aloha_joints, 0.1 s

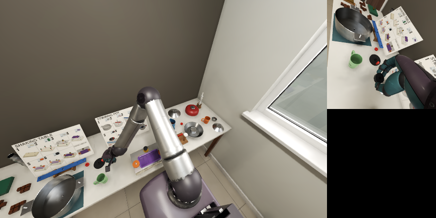R joints -1 59 38 113 29 -22 -67, 428 307 200, 0 1 -100, 63 78 1, 21, tips 14 29 124, 24 65 126, 6 64 125, -10 43 56, -22 42 51. Torso joints 902. Base. Camera 15 117 990, 63 -32 -71, -46 -89 0
[-0.021, 1.038, 0.669, 1.976, 0.504, -0.378, -1.177, 0.22, 0.014, 0.029, 0.124, 0.024, 0.065, 0.126, 0.006, 0.064, 0.125, -0.010, 0.043, 0.056, -0.022, 0.042, 0.051, 0.902, 0.000, 0.000, 0.000]

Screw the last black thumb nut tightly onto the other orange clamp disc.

[0.098, 1.078, 0.710, 2.182, 0.519, -0.733, -0.967, 0.07, 0.016, 0.043, 0.120, 0.023, 0.056, 0.123, 0.006, 0.059, 0.123, -0.010, 0.043, 0.056, -0.021, 0.042, 0.051, 0.901, 0.000, 0.000, -0.001]
